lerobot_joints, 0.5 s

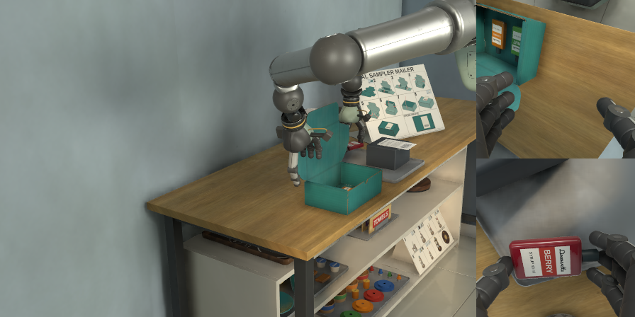R joints 79 24 -117 46 -59 14 43, 649 -309 805, 1 0 -100, 26 96 0, 90, tips 0 -55 144, 23 44 147, 0 53 146, -23 43 147. L joints 71 71 -87 111 -59 5 48, 466 278 927, 8 -41 -91, -17 89 -42, 92, tips 0 56 145, 23 -54 147, 0 -54 147, -23 -55 147. Torso joints 808. Base. Camera -379 1564 1473, 61 -73 -32, -78 -63 -4
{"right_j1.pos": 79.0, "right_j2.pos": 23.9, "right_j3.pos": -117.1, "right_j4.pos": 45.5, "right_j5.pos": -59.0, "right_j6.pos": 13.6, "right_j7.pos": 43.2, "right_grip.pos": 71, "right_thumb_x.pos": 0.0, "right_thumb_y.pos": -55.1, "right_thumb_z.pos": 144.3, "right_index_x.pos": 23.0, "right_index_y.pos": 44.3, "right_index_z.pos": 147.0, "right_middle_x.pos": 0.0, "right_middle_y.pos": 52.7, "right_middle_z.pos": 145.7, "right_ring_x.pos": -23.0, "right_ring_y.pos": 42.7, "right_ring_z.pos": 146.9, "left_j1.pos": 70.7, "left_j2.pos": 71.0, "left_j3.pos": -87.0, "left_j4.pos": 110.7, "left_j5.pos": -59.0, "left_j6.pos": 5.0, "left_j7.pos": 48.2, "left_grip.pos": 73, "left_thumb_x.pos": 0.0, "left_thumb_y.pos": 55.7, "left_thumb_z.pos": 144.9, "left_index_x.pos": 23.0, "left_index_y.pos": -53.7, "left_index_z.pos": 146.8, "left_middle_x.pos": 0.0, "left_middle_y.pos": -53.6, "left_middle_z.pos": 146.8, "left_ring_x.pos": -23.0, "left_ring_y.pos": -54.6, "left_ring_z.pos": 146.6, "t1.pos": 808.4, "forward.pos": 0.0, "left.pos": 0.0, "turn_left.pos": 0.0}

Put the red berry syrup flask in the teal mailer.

{"right_j1.pos": 89.3, "right_j2.pos": 35.1, "right_j3.pos": -114.5, "right_j4.pos": 73.6, "right_j5.pos": -65.5, "right_j6.pos": 6.0, "right_j7.pos": 51.6, "right_grip.pos": 60, "right_thumb_x.pos": 0.0, "right_thumb_y.pos": -50.9, "right_thumb_z.pos": 144.5, "right_index_x.pos": 23.0, "right_index_y.pos": 43.7, "right_index_z.pos": 147.3, "right_middle_x.pos": 0.0, "right_middle_y.pos": 46.0, "right_middle_z.pos": 146.8, "right_ring_x.pos": -23.0, "right_ring_y.pos": 42.2, "right_ring_z.pos": 146.2, "left_j1.pos": 70.8, "left_j2.pos": 71.1, "left_j3.pos": -86.9, "left_j4.pos": 110.9, "left_j5.pos": -59.2, "left_j6.pos": 5.1, "left_j7.pos": 48.3, "left_grip.pos": 73, "left_thumb_x.pos": 0.0, "left_thumb_y.pos": 55.5, "left_thumb_z.pos": 144.7, "left_index_x.pos": 23.0, "left_index_y.pos": -54.0, "left_index_z.pos": 146.8, "left_middle_x.pos": 0.0, "left_middle_y.pos": -53.9, "left_middle_z.pos": 146.7, "left_ring_x.pos": -23.0, "left_ring_y.pos": -54.2, "left_ring_z.pos": 146.7, "t1.pos": 807.0, "forward.pos": 0.0, "left.pos": -0.1, "turn_left.pos": 0.0}
